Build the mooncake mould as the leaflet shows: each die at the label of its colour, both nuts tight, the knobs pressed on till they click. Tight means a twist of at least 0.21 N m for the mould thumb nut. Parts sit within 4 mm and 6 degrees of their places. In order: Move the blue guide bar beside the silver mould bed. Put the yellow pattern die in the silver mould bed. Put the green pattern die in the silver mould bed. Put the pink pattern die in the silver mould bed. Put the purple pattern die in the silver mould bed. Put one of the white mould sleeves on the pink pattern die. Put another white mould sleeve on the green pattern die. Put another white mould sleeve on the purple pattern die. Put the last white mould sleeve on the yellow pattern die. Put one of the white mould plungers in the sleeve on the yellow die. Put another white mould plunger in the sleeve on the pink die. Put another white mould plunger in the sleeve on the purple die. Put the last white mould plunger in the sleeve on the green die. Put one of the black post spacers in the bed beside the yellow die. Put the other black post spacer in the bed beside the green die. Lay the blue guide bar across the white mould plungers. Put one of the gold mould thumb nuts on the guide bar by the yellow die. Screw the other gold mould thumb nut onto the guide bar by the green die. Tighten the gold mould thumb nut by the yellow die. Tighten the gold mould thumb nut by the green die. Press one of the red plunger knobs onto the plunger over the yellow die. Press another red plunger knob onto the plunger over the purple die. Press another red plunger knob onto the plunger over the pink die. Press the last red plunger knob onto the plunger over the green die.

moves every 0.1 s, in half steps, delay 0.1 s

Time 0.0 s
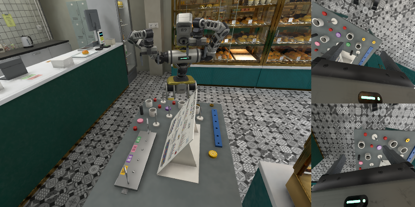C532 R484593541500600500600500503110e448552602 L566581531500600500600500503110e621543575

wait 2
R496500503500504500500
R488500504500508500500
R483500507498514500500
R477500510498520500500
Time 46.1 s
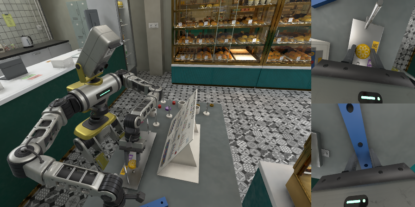C532 R461672319500600500534500406035e392601334 L464661368492594467403500522043e492610455

L501508491
hold
hold
hold
L502500499
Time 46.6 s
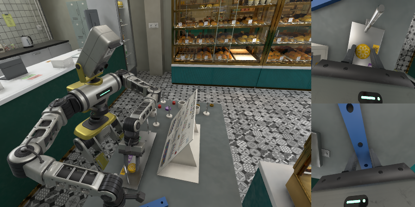C532 R461672319500600500534500406035e392601334 L464662367492594466403500522043e491611454

hold
hold
R500500500500500500514
hold
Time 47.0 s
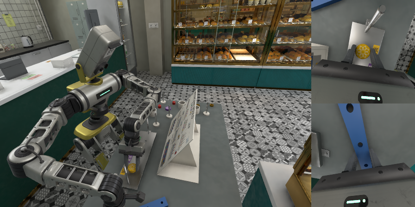C532 R461672319500600500534500406035e392601334 L464662367492594466403500522043e491611454

hold
hold
hold
R496490501
R493476504
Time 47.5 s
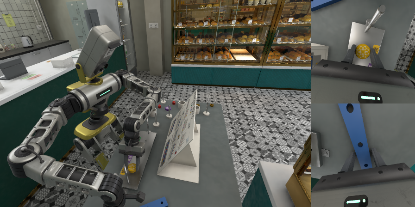C532 R461671319500600500534500406049e392601334 L464662367492594466403500522043e491611454

R483456512
R470442518e459474497
R456430527500498500500e442472498
R444424535e435476500
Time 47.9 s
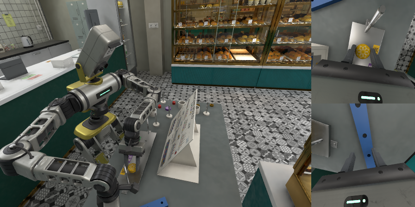C532 R456661323500600500534500406049e386597333 L464662367492594466403500522043e491610454

R435426540
R431426541500498500500
R430430544
R429432546
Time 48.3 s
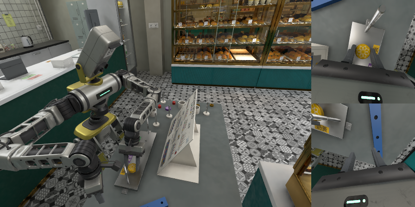C532 R440642333501600499535499406049e367594335 L464662367492594466403500522043e491611454

R424436546501498502500
R424440546
R432452543
R441466538
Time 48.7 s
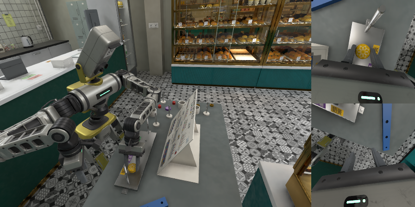C532 R424629343501600499536499407049e354596338 L464662367492594466403500522043e491611454

R454480527
R470492518501498504500
R486498509
hold
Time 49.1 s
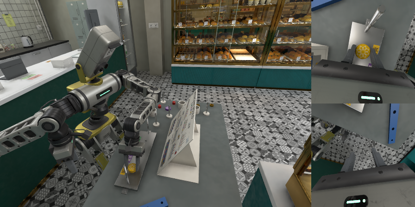C532 R417627347500600499537499407049e350597340 L464662367492594466403500522043e491611454

R500500500502500499500
hold
hold
L500504500
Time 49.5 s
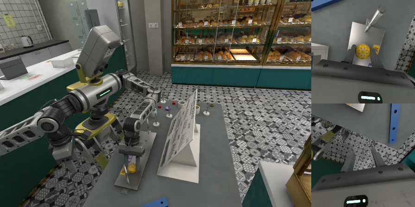C532 R417627347500600500537500407049e349598340 L464662367492594466403500522043e491611454

L500508500
L502512499
L501516497
L501516497
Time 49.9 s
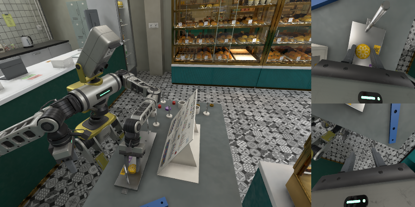C532 R417627347500600500537500407049e350598340 L465664367492594466403500522043e491612454

L500514500
L500510500
L500508500
hold
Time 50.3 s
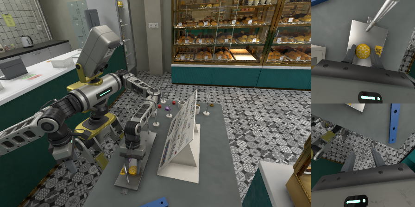C532 R417627347500600500537500407049e350598340 L465667367492594466403500522043e490613454

L500502500
hold
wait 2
L500500500500500500514
hold
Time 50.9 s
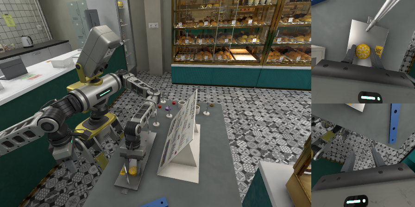C532 R417627347500600500537500407049e350598340 L465667367492594466403500522043e490613454

hold
hold
L500494500
L500484500
L504470507502500499500
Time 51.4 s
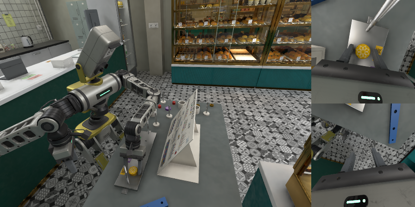C532 R417627347500600500537500407049e350598340 L465667367492594466403500522057e490613454

L509454516502498499500
L521444531502494499500
L531444549504492499500
L540452565506488500509
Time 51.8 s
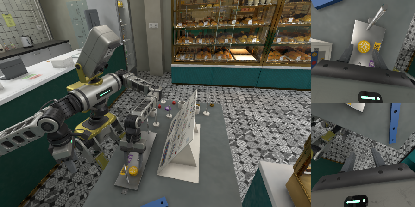C532 R417627347500600500537500407049e350598340 L468656372494594467402500519057e496606460

L548462577508486499500
L552468584508486499500
L554472588508484499500
L554472588508484499500
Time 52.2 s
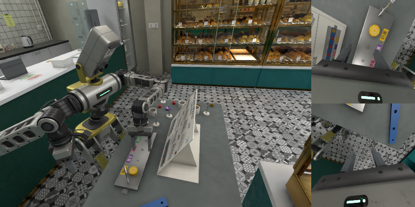C532 R417627347500600500537500407049e350598340 L479647389498596472400500509066e505602475

L552472588509484501500
L552472588509484501500
L554472588508484499500
L554472588509484501500
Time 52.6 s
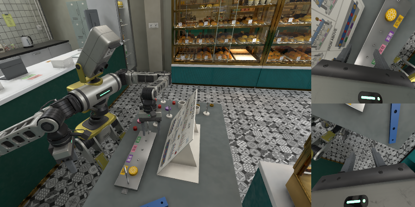C532 R417627347500600500537500407049e350598340 L491641409501597477400500497066e510598492

L554472588509486501500
L553472586509486501500
L551472586509484501500
L552472588509484501500
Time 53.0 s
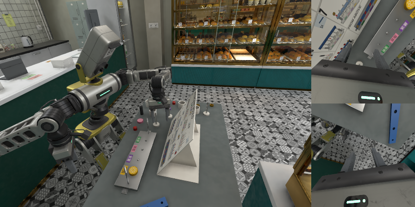C532 R417627347500600500537500407049e350598340 L501635425502598482401500487066e511596505

L554472588509484501500
L553472586509484501500
L551472586507484502500
L551474586507486502500
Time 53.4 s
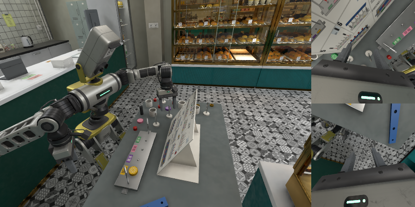C532 R417627347500600500537500407049e350598340 L514628447503599489404500473066e508594524

L552476588508486504500e480488555
L554482588508484504500
R500500500 L552488588509484501500
L551500586509484501500
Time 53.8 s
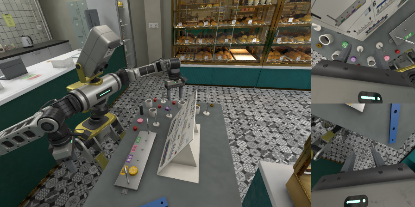C532 R417627347500600500537500407049e349597340 L526623467502600494408499462066e503593536

L550514583507484502500
L542534572505488503500
L532552555505490503500
L522570537504492501500
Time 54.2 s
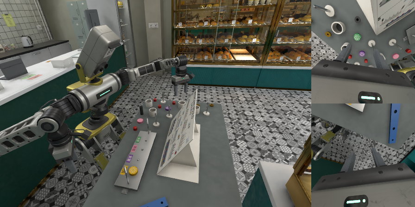C532 R417627347500600500537500407049e349597340 L535627482500600498412499453066e500595542

L513584519
L505590509
L501592502
L500586500
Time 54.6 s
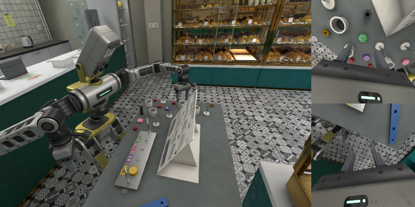C532 R417627347500600500537500407049e350597340 L538644488500600500413500450066e498600546

L500576500
L498558501
L500540500e500502500
L499522498
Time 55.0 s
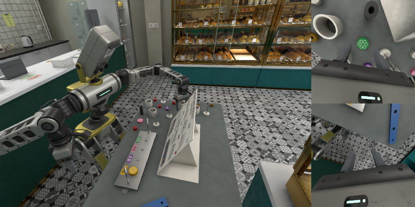C532 R417627347500600500537500407049e350597340 L538662488500600500413500450066e497605547

L499506498
R500500500
hold
L500500500
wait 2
L500508500
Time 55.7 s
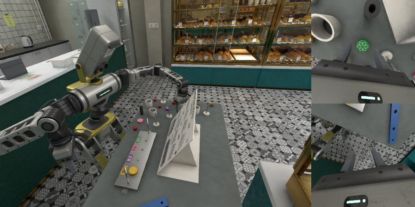C532 R417627347500600500537500407049e350597340 L538664488500600500413500450066e497605547

L503518501
L503526501
L503530501
L501524502
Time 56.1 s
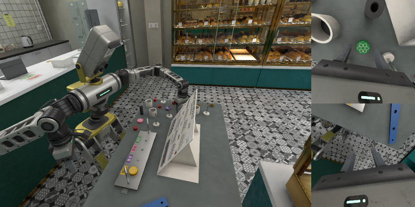C532 R417627347500600500537500407049e350597340 L539667488500600500413500450066e497606546

L500516500
hold
hold
L500500500500500500463
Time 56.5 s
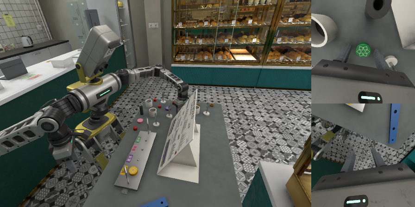C532 R417627347500600500537500407049e350597340 L539671488500600500413500450066e497607546

hold
hold
hold
hold
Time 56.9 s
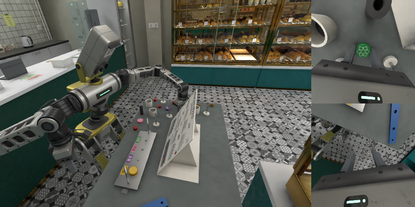C532 R417627347500600500537500407049e350597340 L539671488500600500413500450043e497607546

hold
L500488500
L500474500
L500454500
L500436500
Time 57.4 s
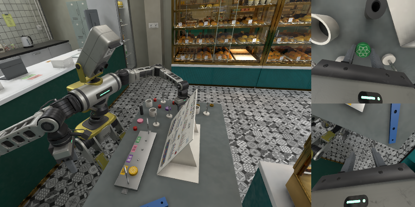C532 R417627347500600500537500407049e350597340 L539666488500600500413500450043e497605547

L500418500
L500408500
L499404498
L496406493
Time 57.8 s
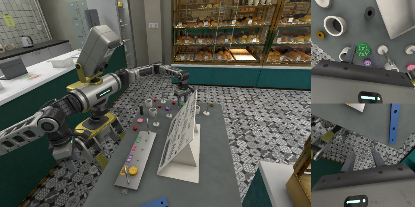C532 R417627347500600500537500407049e350597340 L539646488500600500413500450043e498601546

L487412481
L479422469
L467444450501506502500e517474469
L455466433501512502500
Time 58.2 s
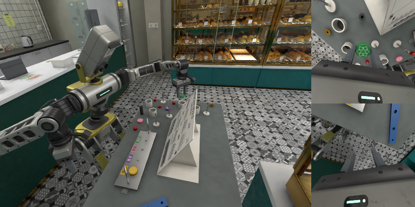C532 R417626347500600500537500407049e350597340 L534629481500600500412500452043e501595541

L447488421500518500500
L445506415500524500500
L442520412500528500500
L442524412498528501500
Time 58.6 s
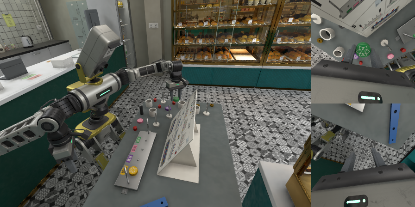C532 R417627347500600500537500407049e350597340 L522629462500600501405500467043e506594529

L442524414498530501500
L442524414498530501500
L440524412500530500500e515500422
L441524414500530500500e510500421
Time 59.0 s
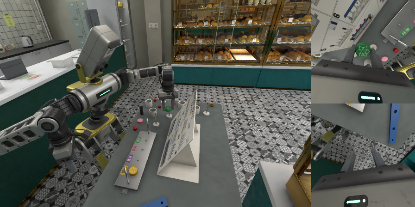C532 R417627347500600500537500407049e350597340 L510634445500600500401500487043e509595518

L437524422500530500500e506506420
L431528430498528501500e501510424
L424536441498526501500e497512434
L421544452500524500500
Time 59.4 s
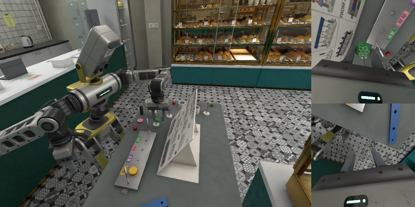C532 R417627347500600500537500407049e350597340 L495640429500600500400500509043e511596500

L427556463500518500500
L438568470498512501500
L453568479498508501500
L467562488
